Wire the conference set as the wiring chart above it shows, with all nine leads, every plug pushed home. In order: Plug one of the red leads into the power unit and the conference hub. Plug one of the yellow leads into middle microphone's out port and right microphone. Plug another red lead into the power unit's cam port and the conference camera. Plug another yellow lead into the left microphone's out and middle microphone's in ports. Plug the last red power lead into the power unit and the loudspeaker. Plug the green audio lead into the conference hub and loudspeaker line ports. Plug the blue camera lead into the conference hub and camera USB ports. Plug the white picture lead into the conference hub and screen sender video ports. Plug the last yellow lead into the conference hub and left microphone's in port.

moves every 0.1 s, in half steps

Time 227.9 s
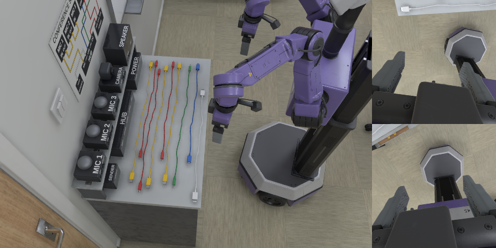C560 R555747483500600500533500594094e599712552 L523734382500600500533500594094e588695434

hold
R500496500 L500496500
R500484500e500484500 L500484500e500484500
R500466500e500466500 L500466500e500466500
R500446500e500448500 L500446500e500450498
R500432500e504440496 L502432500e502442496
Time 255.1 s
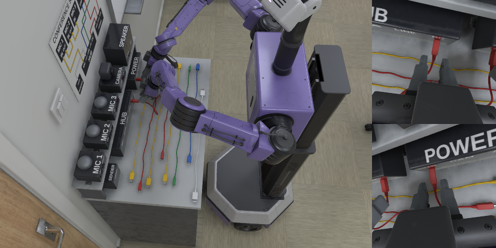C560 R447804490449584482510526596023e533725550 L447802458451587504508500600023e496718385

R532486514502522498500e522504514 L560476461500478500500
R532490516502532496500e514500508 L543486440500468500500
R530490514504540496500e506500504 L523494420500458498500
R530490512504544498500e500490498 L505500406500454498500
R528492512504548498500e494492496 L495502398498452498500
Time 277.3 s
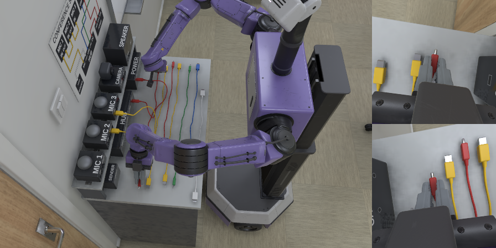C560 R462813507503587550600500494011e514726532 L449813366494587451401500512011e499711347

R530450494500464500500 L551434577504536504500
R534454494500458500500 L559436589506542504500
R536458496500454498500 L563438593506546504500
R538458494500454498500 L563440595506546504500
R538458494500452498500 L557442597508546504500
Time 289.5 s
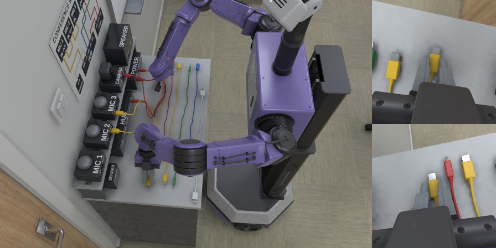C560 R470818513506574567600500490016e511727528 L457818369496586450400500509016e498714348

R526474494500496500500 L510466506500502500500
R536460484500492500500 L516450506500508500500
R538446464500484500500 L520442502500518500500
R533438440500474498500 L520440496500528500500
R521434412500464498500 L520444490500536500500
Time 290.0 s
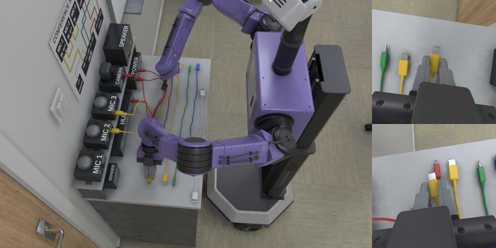C560 R477810509501574567600500498016e513721530 L459809370491587451401500517016e501707345

R513432392500456498500 L518448486500542498500
R509430380500454500500 L520450484500546498500
R507430376500454500500 L520450484500548498500
R503434376500454500500e483460436 L520450484500548500500
R495440374500452498500 L518450486500546500500
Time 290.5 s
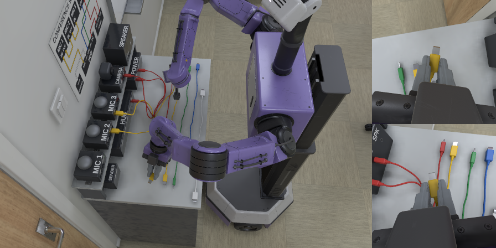C560 R479796486481574564596500529016e510711519 L463799367477587456411500546016e511698336

R481454372500452498500 L512452486500546500500
R465466368500452500500 L504456486500546500500
R453478366498452500500 L488462486500548500500
R447482363498452500500 L474466486500548500500
R445486363498452500500 L460470484498548500500
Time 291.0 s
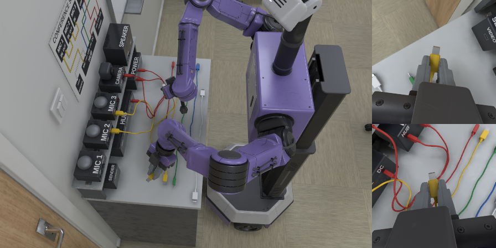C560 R473789459462575554581499558016e506707502 L463790364464587466431500573016e521693327

R443486363498452500500 L452470484498546500500
R445488363498452500500e489518424 L448472483500546500500
R445486361498450500500 L448472483500548500500
R445486361498450500500 L450474484500548500500
R443486361498450500500 L450474486500548500500
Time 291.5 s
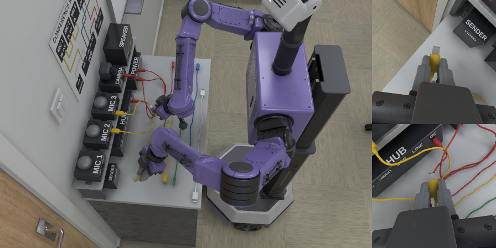C560 R462786432447575539557499582016e505710485 L453785361455587479459500591016e528694320

R445486363498452500500 L450478490500548500500
R445486363498450500500 L450484494500548500500
R443486365498450502500 L450494500500548500500
R441490371498452502500 L450502506500546500500
R429494397498456502500 L450506510502542500500
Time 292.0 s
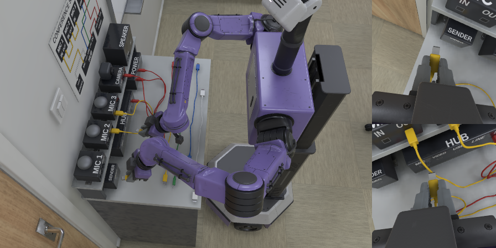C560 R451783404437576519527499596016e505715471 L443782359451587495491501600016e530698315

R419500425498462500500 L450506510502536502500
R408504461498474500500 L450506510502526502500
R408508485498484502500 L452504510
R426508499 L460502512500508500500
R446506503 L470500510
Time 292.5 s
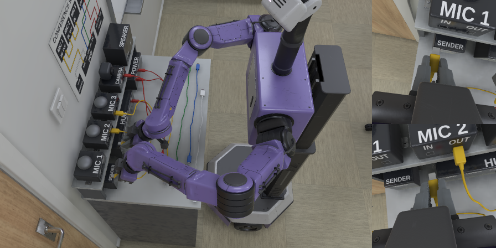C560 R435784394435576507510499600016e505724465 L433783361451587504508500600016e525701317

L482500508
R486498502
hold
hold
hold
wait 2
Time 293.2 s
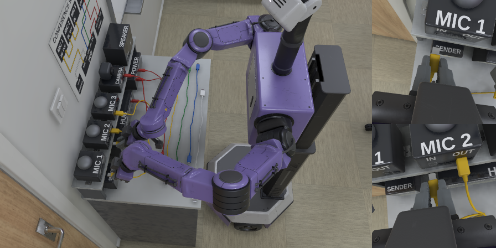C560 R432784394434575506509500600016e505725463 L431783362451587505509500600016e523702318

R496494506498500498500
R490490508
R486490510
R484494506
R486498504
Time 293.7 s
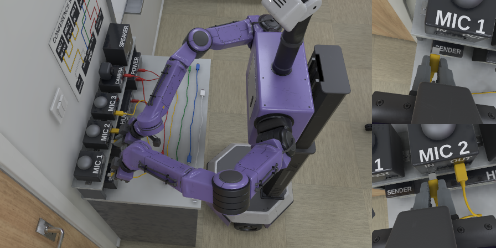C560 R429783395435576506509500600016e505725464 L431783362451587505509500600016e523702318

R486500502
R482500502
R480502502
R476504504
R474506504
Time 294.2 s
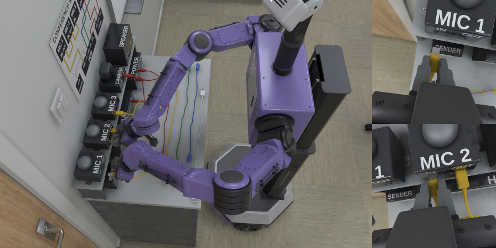C560 R426783396435576506509500600016e505727463 L431783362451587505509500600016e523702318

R472508504
R474508504
hold
hold
R492504502
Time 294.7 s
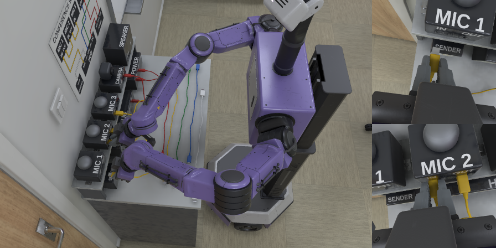C560 R425783396435576506509500600016e506728461 L432783362451587505509500600016e523702318

R500500502
R504498500
R506498500
hold
R506496500
hold
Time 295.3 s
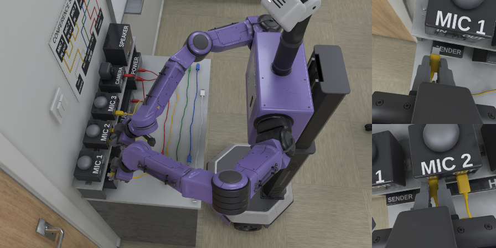C560 R425783396435576506509500600016e505727462 L431783362451587505509500600016e523702318

hold
R506496500500500500512
hold
hold
hold
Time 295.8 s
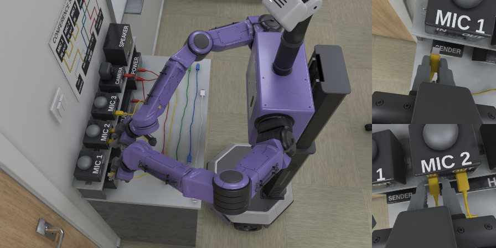C560 R426782396435576506509501600028e505727463 L431783362451587505509500600016e523702318

hold
R504496500 L500500500
R512488500
R526476504
R540468510e494466538 L502498502
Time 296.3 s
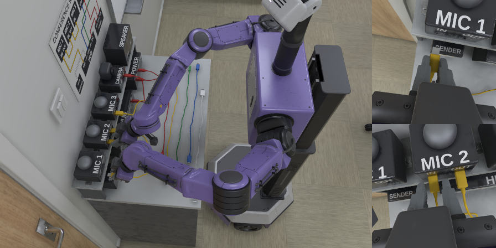C560 R428780396435576506509501600028e505725464 L431783362451587505509500600016e523702318

R552468525e489458554 L500500514
R558472541 L498500530
R560476551 L496500548
R557480557 L493498560
R550484548 L493498560
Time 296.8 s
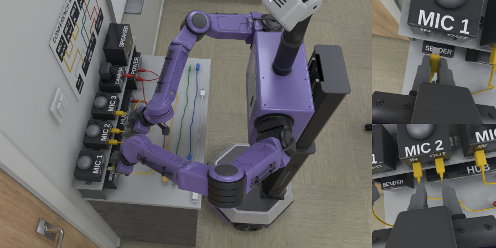C560 R439775404435576505509501600028e503716476 L430783369451587505509500600016e520700322

R540488538 L493500552
R526494524 L490500534
L484500520
L480500508
L480500504
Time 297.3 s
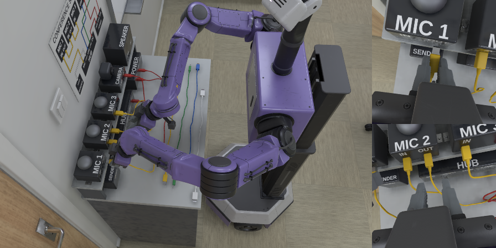C560 R443774408435576506509501600028e504712483 L428783375451587505509500600016e516700327

L480500502
L480502502
L478502502
L474506504
L474506504
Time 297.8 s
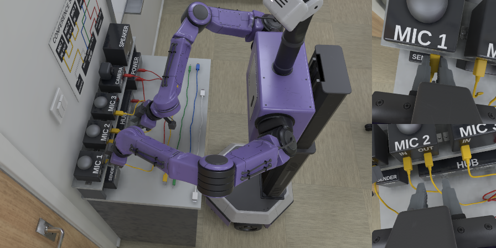C560 R444774408435576506509500600028e504712482 L425783375452587505509500600016e513701329

L476508502
L476508504
L480506504
L492502502
R494502502 L500500502
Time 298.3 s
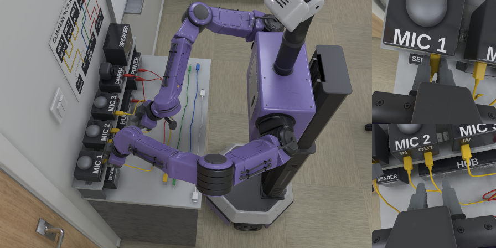C560 R444774408435576506509500600028e504712482 L423783375451587504509500600016e512701330

L504498500
L506496500
R500500500 L508496500
hold
hold
hold
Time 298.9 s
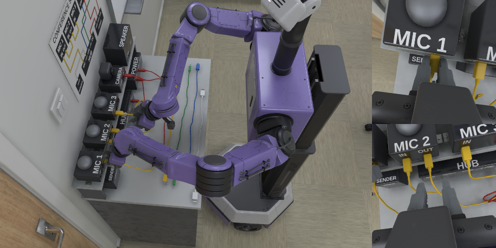C560 R443774408435576506509500600028e504712483 L423784375451587505509500600016e513701329

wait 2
R504498500
R506496500
hold
R506496500
hold
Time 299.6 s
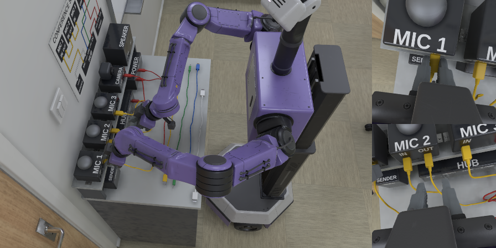C560 R443774408435576506509500600028e504712483 L423784375451587505509500600016e513701328

hold
L508496500500500498512
hold
hold
hold
R502502506500500500492 L500498500
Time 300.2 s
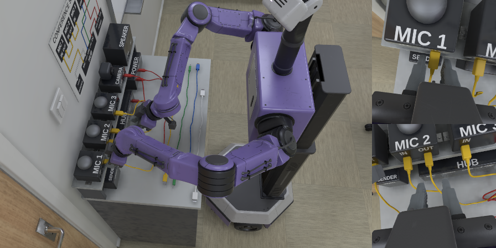C560 R444774408435576506509500600028e504712482 L425783375451587505509500600028e514701328

R504506514 L502494500
R510510532 L512486498
R517514554 L528476498
R523520574500502500500 L542470496500498500500
R527524586500504500500 L552468495500494500500
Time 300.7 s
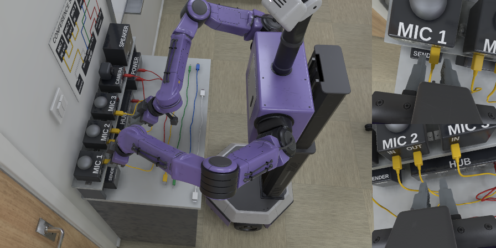C560 R446776415435576506509501600020e504711489 L428780375451587505509500600028e516699326

R527526592500512498500 L556474493500488502500
R529526596500522498500e507498562 L558478491498478502500
R529526598500534498500 L556488495498468502500
R529526600500540498500 L550500504496458502500
R529526604500546498500 L544512514496454504500
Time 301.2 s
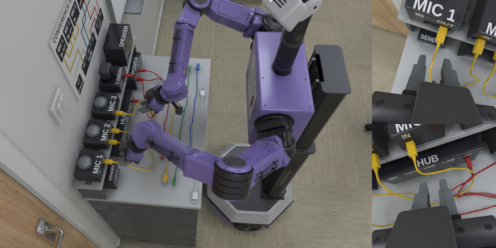C560 R451781434437576515524501597020e505710502 L439776374450587497494500600028e523693325

R529526604500548498500 L538524524496452504500
R531528606500548498500 L536530528496452504492
R533526604500548498500 L536534528496452504500
R533526606500548498500 L536534528496452504500
R533526608500548498500e514506546 L536534528496452504500
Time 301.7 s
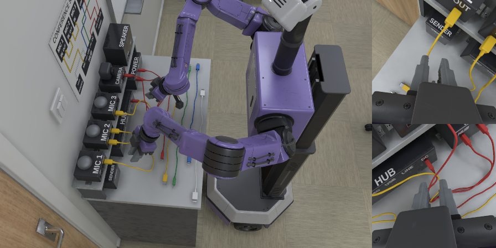C560 R457786455446577533554501584020e508709510 L446782379452585477461502592020e517689337

R533526608500550500500e514510548 L534532528498452504500
R535528608500550498500 L536534528498452504500
R535526606500548500500 L536532530498452504500
R535526604500548498500 L538534528496454502500
R535524602500548498500 L538534530496454502500
